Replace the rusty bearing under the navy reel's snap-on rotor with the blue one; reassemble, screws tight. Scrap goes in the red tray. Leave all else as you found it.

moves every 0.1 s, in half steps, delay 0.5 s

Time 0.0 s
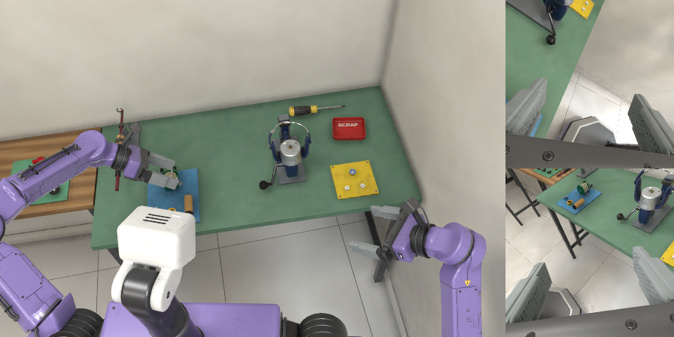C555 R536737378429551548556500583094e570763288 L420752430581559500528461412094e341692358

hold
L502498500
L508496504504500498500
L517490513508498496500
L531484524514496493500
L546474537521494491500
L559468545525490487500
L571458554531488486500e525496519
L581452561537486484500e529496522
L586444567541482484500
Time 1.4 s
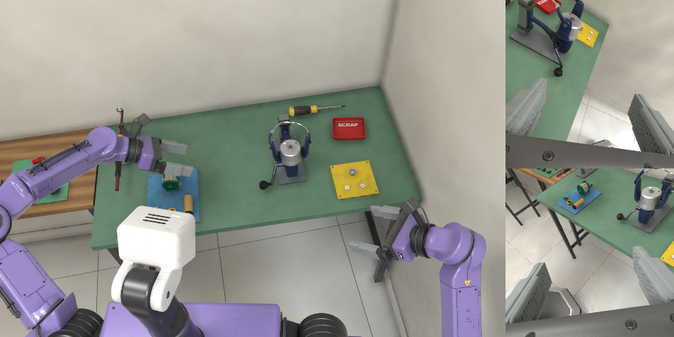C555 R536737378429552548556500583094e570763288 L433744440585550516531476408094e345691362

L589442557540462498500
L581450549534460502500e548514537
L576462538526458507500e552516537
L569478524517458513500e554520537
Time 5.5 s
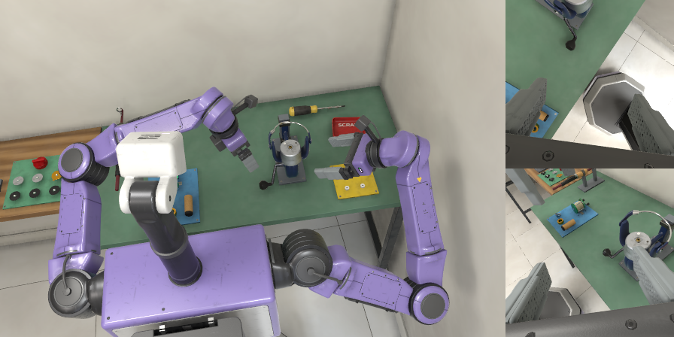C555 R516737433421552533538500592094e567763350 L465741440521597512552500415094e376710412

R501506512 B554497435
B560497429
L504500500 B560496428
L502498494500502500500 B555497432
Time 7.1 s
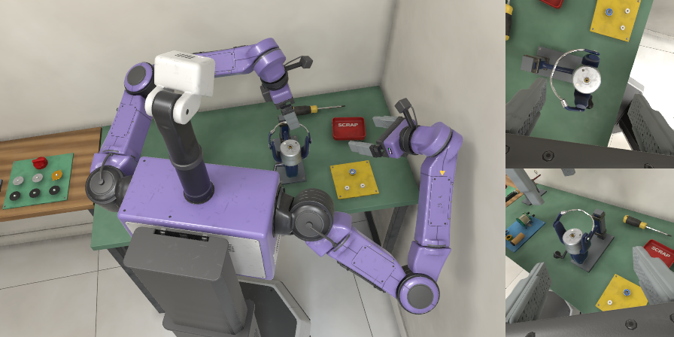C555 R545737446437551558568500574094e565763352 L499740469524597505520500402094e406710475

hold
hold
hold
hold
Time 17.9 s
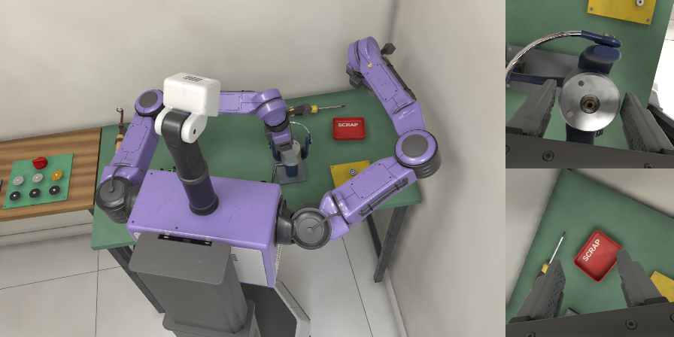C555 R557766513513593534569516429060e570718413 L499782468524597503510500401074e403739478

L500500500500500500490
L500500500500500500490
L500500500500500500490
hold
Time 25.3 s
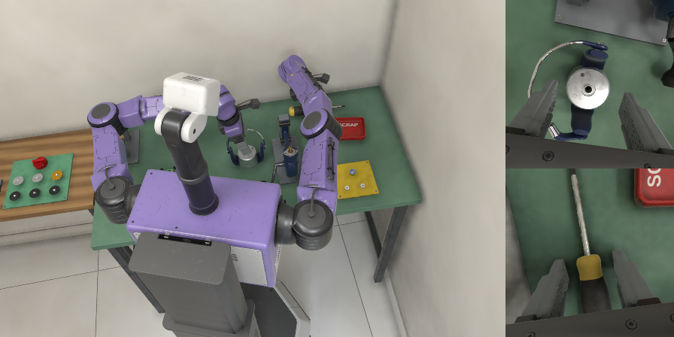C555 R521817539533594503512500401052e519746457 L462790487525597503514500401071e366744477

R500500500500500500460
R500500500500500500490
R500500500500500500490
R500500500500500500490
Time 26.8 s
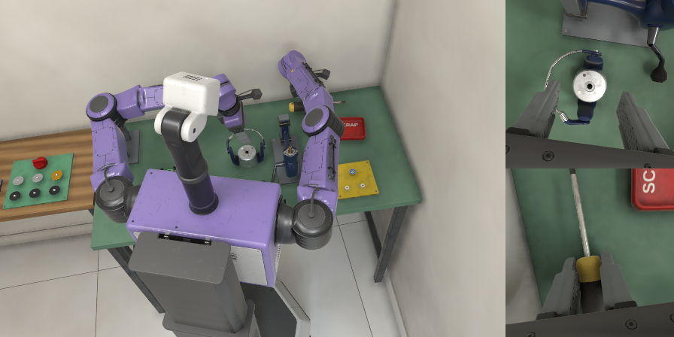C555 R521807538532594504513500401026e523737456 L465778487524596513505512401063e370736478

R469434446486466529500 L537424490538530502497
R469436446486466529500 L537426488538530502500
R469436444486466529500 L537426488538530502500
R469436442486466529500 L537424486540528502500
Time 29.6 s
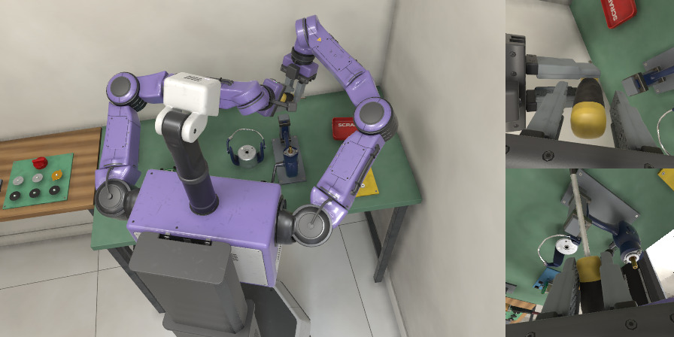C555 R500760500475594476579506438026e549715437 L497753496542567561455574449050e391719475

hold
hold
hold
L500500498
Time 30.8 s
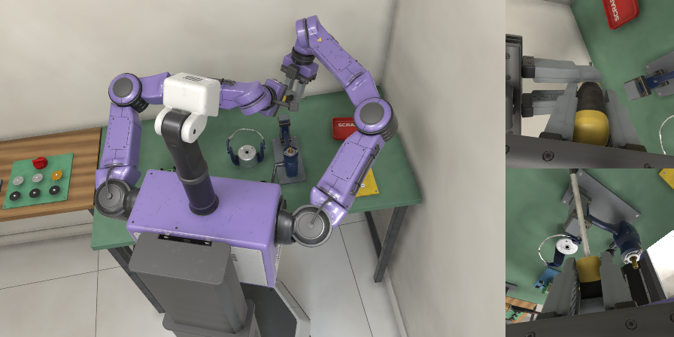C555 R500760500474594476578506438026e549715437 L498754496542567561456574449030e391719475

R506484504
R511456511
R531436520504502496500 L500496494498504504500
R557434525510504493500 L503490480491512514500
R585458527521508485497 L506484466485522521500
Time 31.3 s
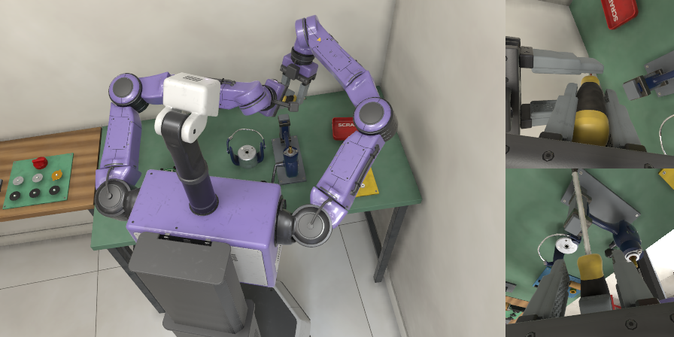C555 R500760500474594476579506439050e549715437 L498754496542567560455574449030e391719475

R605494522529512482500 L511480457480526527500
R615524519533514476500 L511478455478530531500
R619540517535514476500 L511476453478530531500
R619542517538514474500 L509476454478530531500
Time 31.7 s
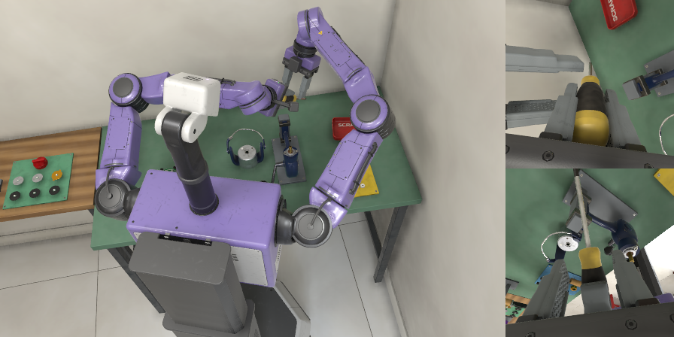C555 R504752503476594478578506438050e547711437 L498754496542569559453572449030e392719475

R617542519538514474500 L507478452478530531500
R617542517538514474497 L505476454478530531500
R619540517538514474500 L505476452478530531500
R613538515535514476500 L505476454478530531500
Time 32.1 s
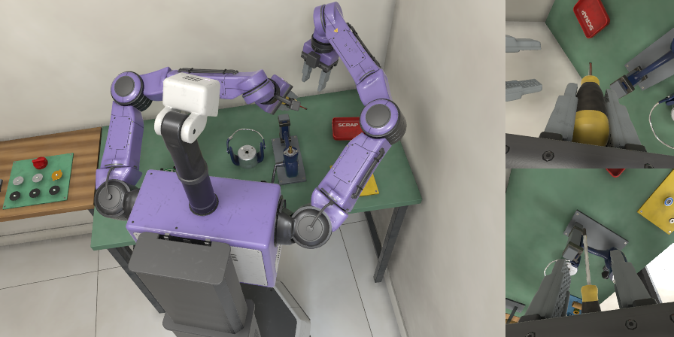C555 R522753506486599496575508434047e555711429 L500750488537582543434556451030e396715473

R599532514531512478500 L505476454478530531500
R574524510523508483500 L505476454478530531500
R542514506 L505474454478528531500
R516506503506502496500 L505474456480528529500
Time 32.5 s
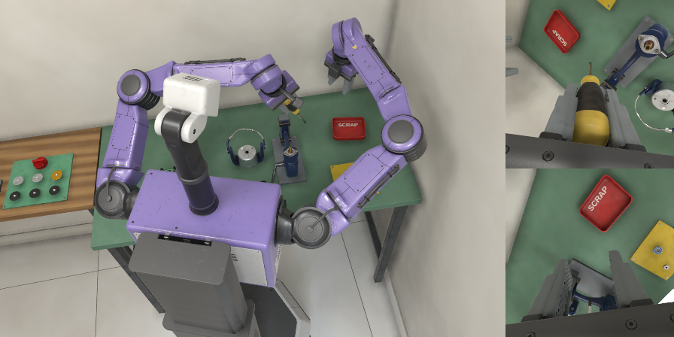C555 R542760509501598519571512430044e565716419 L500746481528592526417537458030e403711470

L502476460482526527500
L502482470487534521500
L501488482493548514500
L500494492498562506500
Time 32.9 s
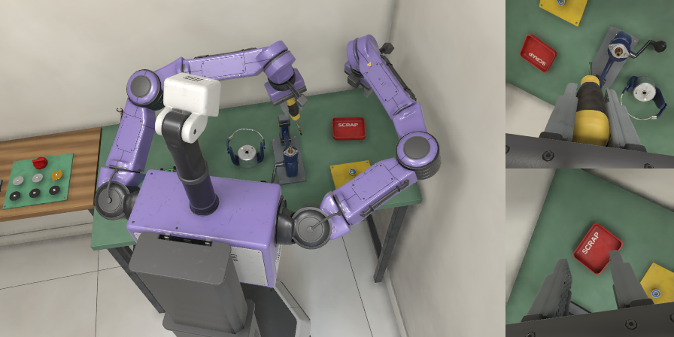C555 R556764511512594533568516429044e571720412 L501743473513599510406516470030e412706464

R498498500 L498498498500570502500
L498500500500560500500
L498500500500538500500
hold
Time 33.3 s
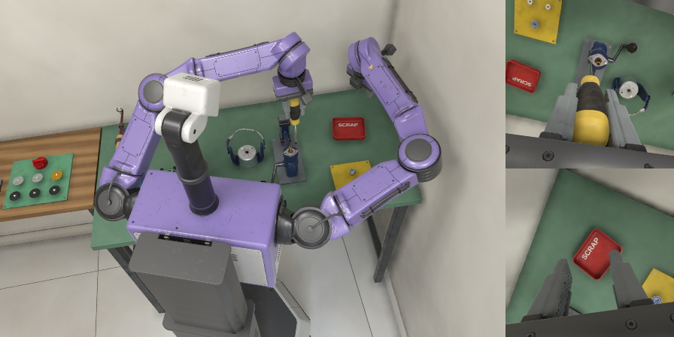C555 R557765511513593534568516429044e571720412 L502739467501600500401501488030e420703457

hold
hold
L502518506
L503538510
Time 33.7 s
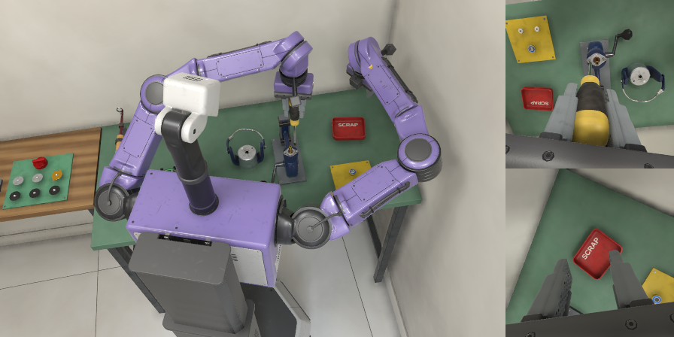C555 R557765511513593534568516429044e571720412 L502739467500600500403500522030e421703456

L503548510
L504544506
L502534502
L500526500500492500500
L498516500500454500500
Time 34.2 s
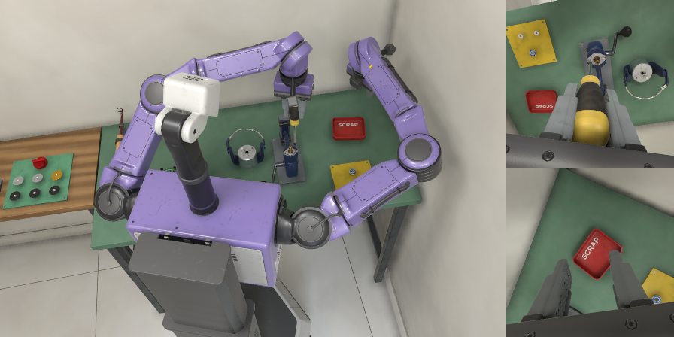C555 R557764511513593534568516429044e571720412 L502740467500600500403500524030e421704457

L498508500500410500500
L500506500498376500500
L500504502498370502500
L500504500498404502500
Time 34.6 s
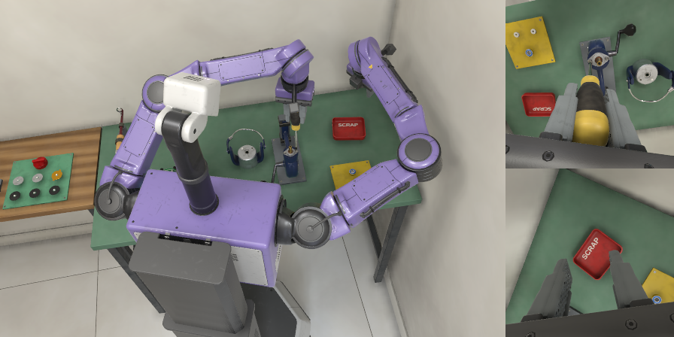C555 R557765511513593534568516429044e571720412 L503748468500600500403500524030e420707460

L500504500500446502500
hold
hold
R500500500
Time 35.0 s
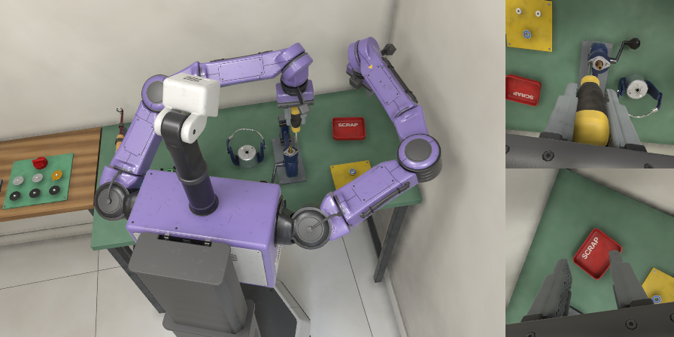C555 R556765511513593534568516429044e571720412 L503748469501600500403501475030e420708461

hold
L498506500498492500500
L500506500498478500500
L500506502498448500500
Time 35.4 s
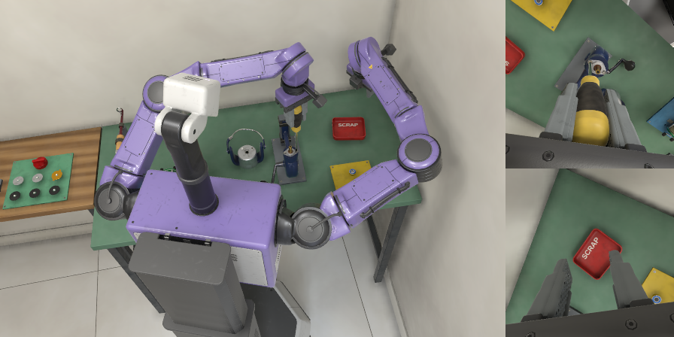C555 R556765511513593534568516429044e571720412 L503748469500600500416500445030e420708461

L500506502498412502500
L500506502498380502500
L500506500500364502500
L498506500500360500500
L498506500500360500500e499516512
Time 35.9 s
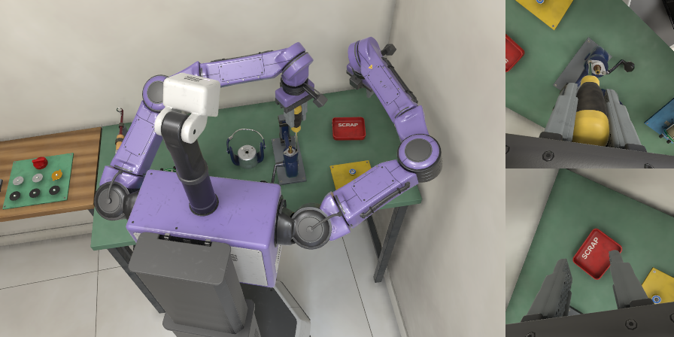C555 R556764511513593534568516429044e571720412 L503748469501600500420501440030e420708461

L498506500498360500500
L498506500498360500500
L498506500498360500500
L498506498498360500500
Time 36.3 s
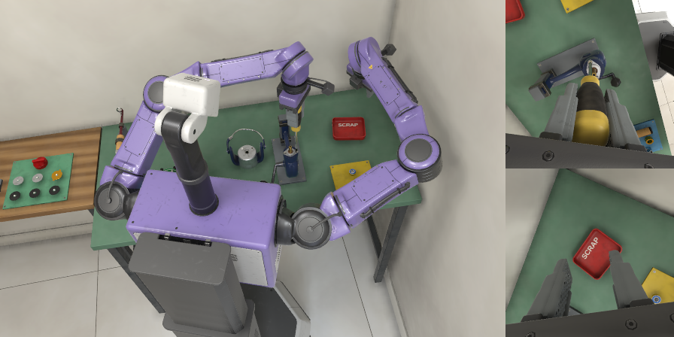C555 R557765511513593534568516429044e571720412 L503748469500600500474500404030e420709461

L498506498498358502500
L500506498498358502500
L500506498498360502500
L500506498498360500500
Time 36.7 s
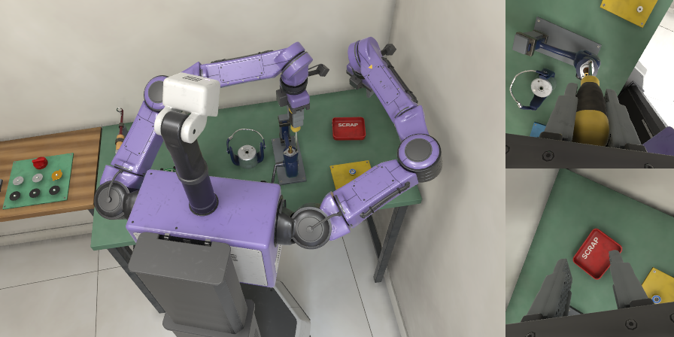C555 R557765511513593534568516429044e571720412 L502748469500600500551500414030e420711463

L500506498498360500500
L500506498498358500500
L500506498498360500500
L502506498498360500500
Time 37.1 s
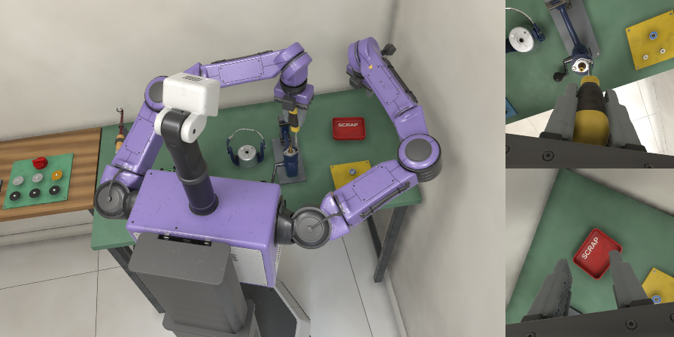C555 R557765511513593534568516429044e571720412 L502748469500600500597500478030e421713464

L502506498498360500500
L502506498498358500500
L502506498498358500500
L502506498498360500500
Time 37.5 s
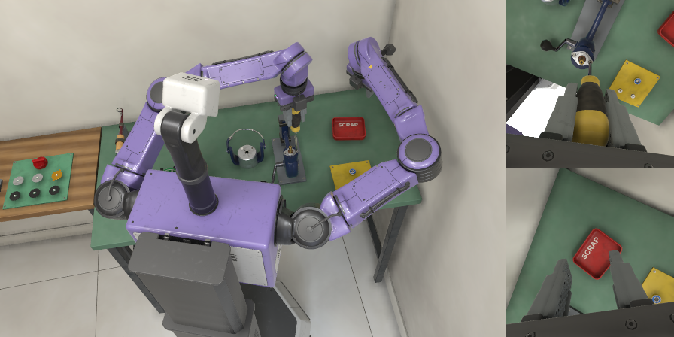C555 R556764511513593534568516429044e571720412 L502748469500600500584500555030e421715465

L502506500498384500500
L502506500498426500500
hold
hold
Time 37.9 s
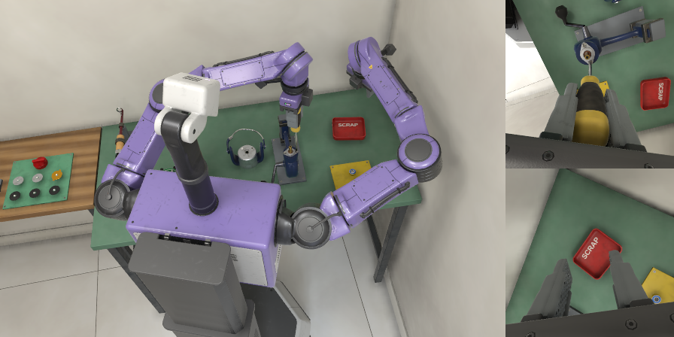C555 R556764511513593534568516429044e571720412 L502748468500600500519500598030e422717465

hold
hold
L500498500500516500500
L498492500500536500500
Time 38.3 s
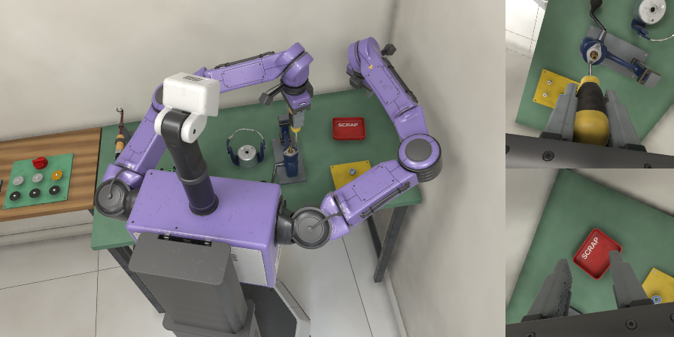C555 R556764511513593534568516429044e571720412 L502748468500600500459500591030e423719466

L498490502500574500500
L498490502500606500500
L498494500500630500500
L498498500500638500500
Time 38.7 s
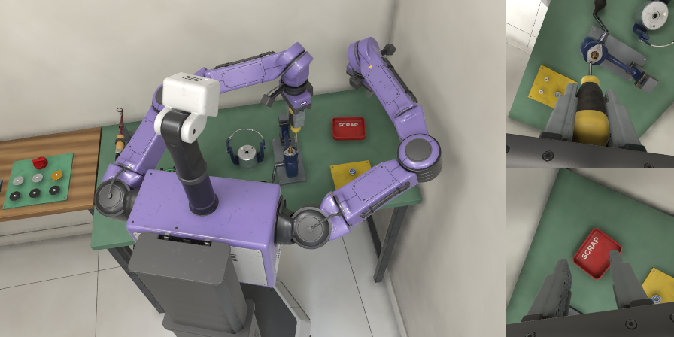C555 R556764511513593534568516429044e571720412 L502748468500600500459500591030e423719466

L498498502500640500500
L498500502500640500500
L500498502500640500500
L500498500500640500500
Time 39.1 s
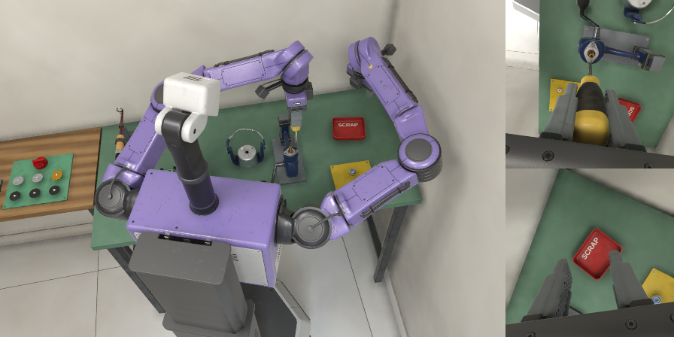C555 R557765511513593534568516429044e571720412 L502747468500600500510500600030e422717465

L500498500500640500500
L500500500500642500500
L500500502500642500500
L500500502500642500500
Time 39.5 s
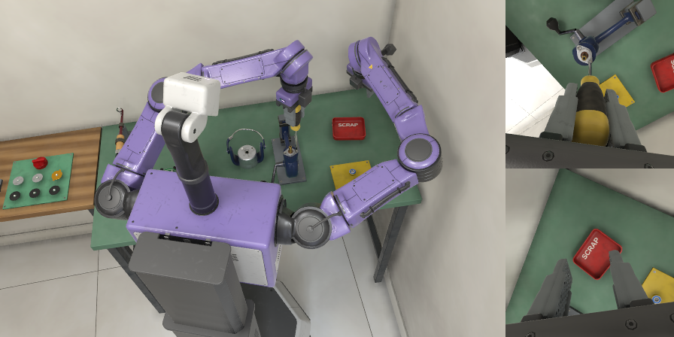C555 R557765511513593534568516429044e571720412 L502747469500600500579500562030e421714464

L502498500500640498500
L500500500500640500500
L502500500500640500500
L500500500500642500500
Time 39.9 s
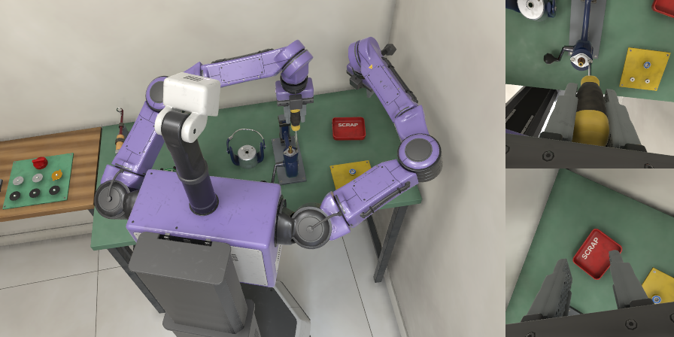C555 R557765511513593534568516429044e571720412 L502747469500600500599500485030e421711463

L502498500500642500500
L500498498498642500500
L500498498500640500500
L500500498500640500500
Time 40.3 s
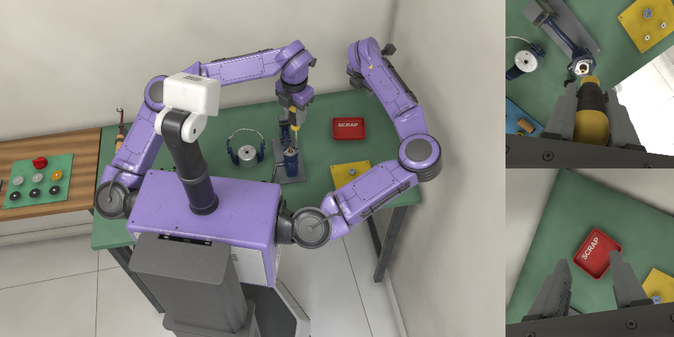C555 R557765511513593534568516429044e571720412 L502747469500600500557500418030e421710462

L500500498500642498500
L500500498500636500500
L500508498500612500500
L500514500500572500500
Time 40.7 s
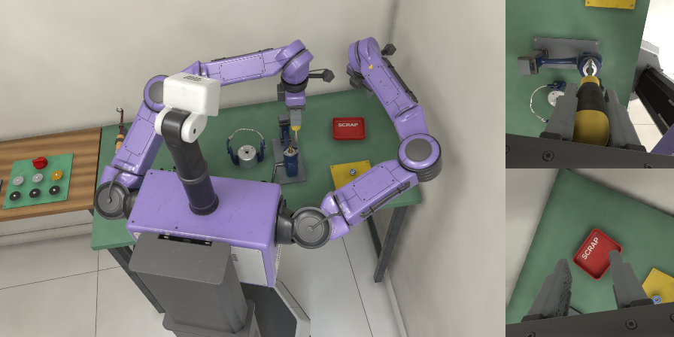C555 R557765511513593534568516429044e571720412 L503747469500600500479500402030e421708461

L500514500500498500500
L500508502498430500500
L500506502500380500500
L500506502498360500500
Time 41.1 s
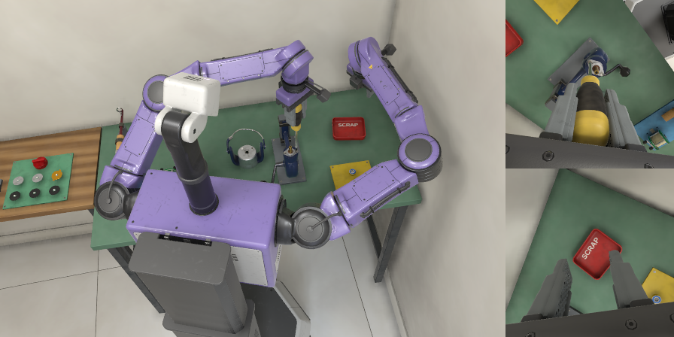C555 R557765511513593534568516429044e571720412 L503747469500600500417500445030e420707460

L500506502500354502500
L498506500500354500500e501516510
L498506500500354500500
L498504500498364500500
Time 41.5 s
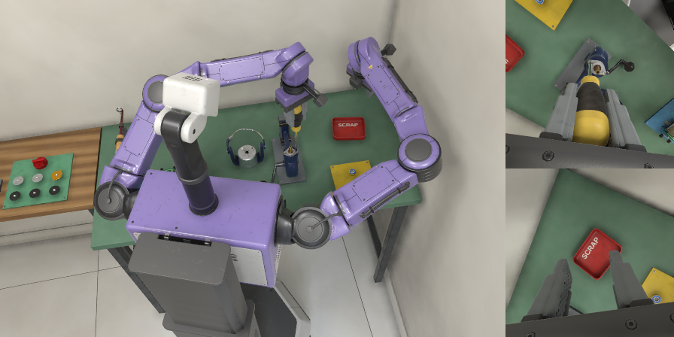C555 R556764511513593534568516429044e571720412 L503748469500600500429500430030e420708461

L498498502498416500500
L500490500498478500500
L500490500498546500500
L500490498500586500500
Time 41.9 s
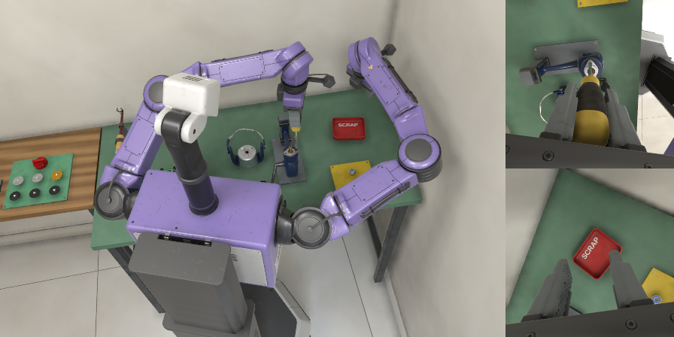C555 R557765511513593534568516429044e571720412 L503748469500600501503501400030e420710462

L500496498500610500500
L500498498500616500500
L502500500500618500500
L502498500500618500500
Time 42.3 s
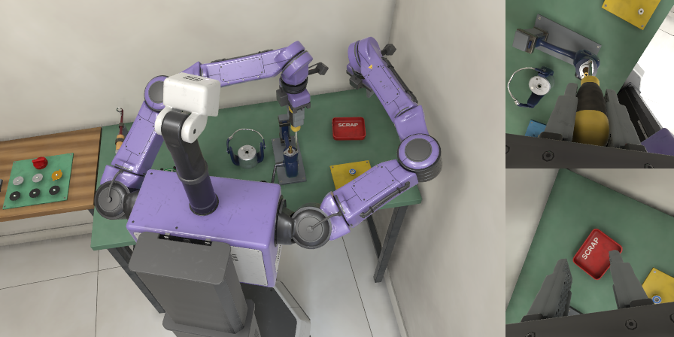C555 R557765511513593533568516429044e571720412 L503747469500600500530499405030e420710462

L500498500500620500500
L500500498500616498500
L498508498500596498500
L500514498500564500500
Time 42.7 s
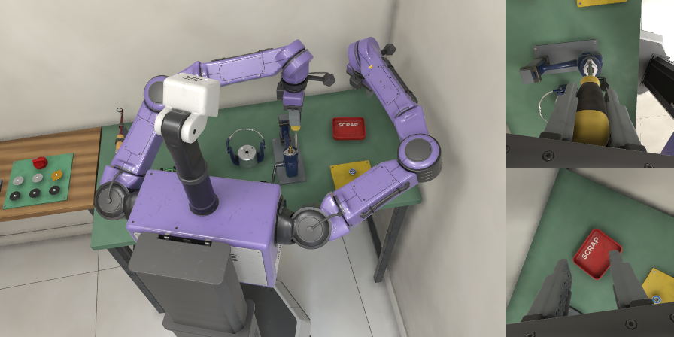C555 R557765511513593534568516429044e571720412 L503747469500600499467499406030e421709461

L500514500500498500500
L500508500500432500500
L500506500500384500500
L500506502500366500500
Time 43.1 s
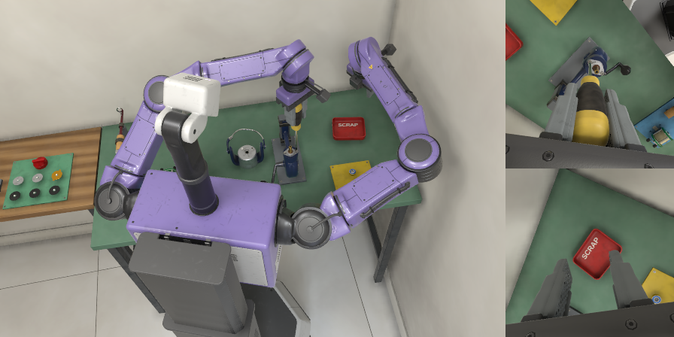C555 R557765511513593534568516429044e571720412 L503747469500600500416500446030e420708460

L500506502498362500500
L498506502498360500500
L498506502498360500500
L498506500500360500500
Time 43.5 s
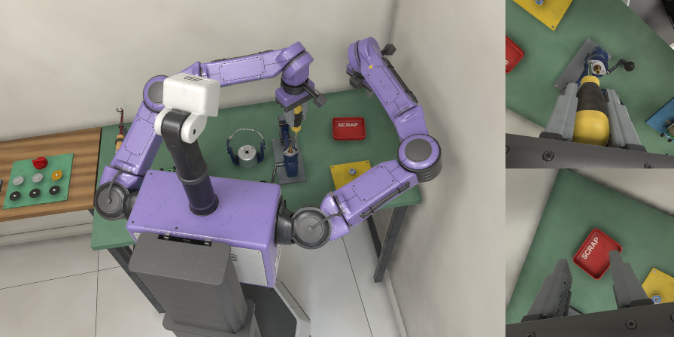C555 R556764511513593534568516429044e571720412 L503748469500600500428500431030e420708461

L500506500498360502500
L500506500498360502500
L500506500498360502500
L498506498500360500500
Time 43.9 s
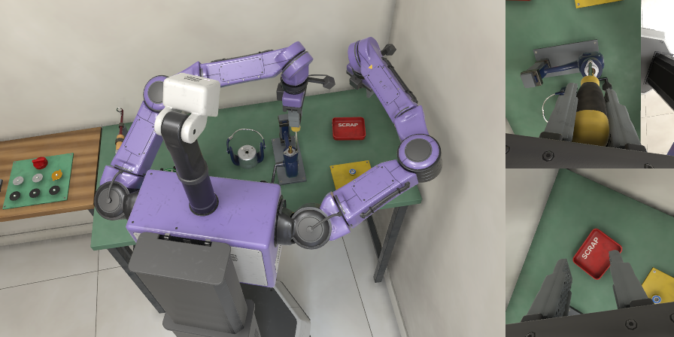C555 R556765511513593534568516429044e571720412 L502748469501600500498500400030e420710462

L498506498500360500500e499520512
L498506498500360500500
L500506500498360500500
L500506500498360500500
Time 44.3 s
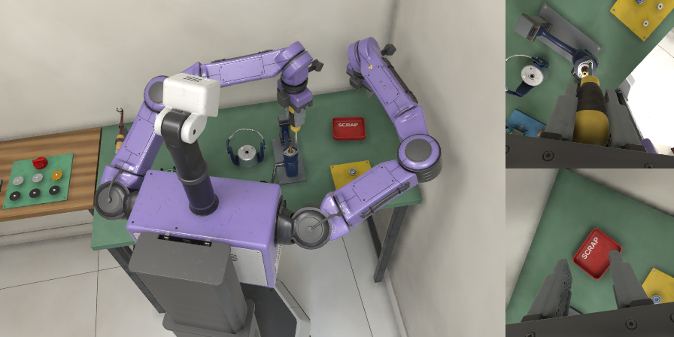C555 R557765511513593534568516429044e571720412 L502748469500600500570500429030e420711462

L500506500498360500500
L500506498498360500500
L500506498498360500500
L500506498498360500500
